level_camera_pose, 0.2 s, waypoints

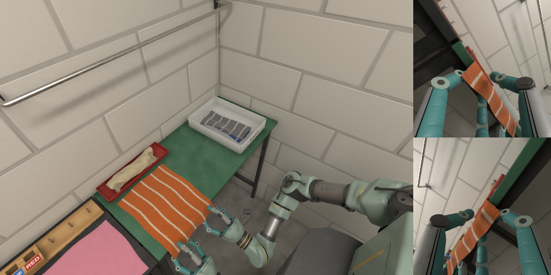R -14 816 395, -77 -26 58, -21 96 16, 36, tips 0 -25 147, 21 16 147, -24 14 146. L -116 816 265, -75 -26 61, 21 -96 -16, 34, tips 0 24 147, 23 -13 147, -21 -12 147. Base. Camera 1625, -2 72 70, 100 3 0
R496704349423474558479596516036t500500500i500500500m500500500 L471704316425474561521404484034t500500500i500500500m500500500 B500500500

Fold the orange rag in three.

R497702350423478559482598513014t500508500i494493499m506496500 L470702315424479561517402487019t500492500i493504500m508505500
